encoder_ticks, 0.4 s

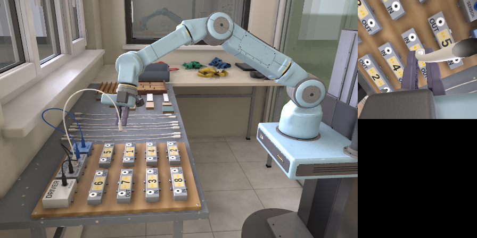R joints 10 54 25 67 -7 60 -91, 733 113 149, 15 46 -88, 96 -29 1, 10. Torso joints 468. Camera 641 968 500, -10 -92 -37, -99 10 2
2161,2663,2332,2811,1964,2725,1017,10,468

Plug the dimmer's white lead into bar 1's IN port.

2193,2674,2375,2973,2150,2450,1054,0,468
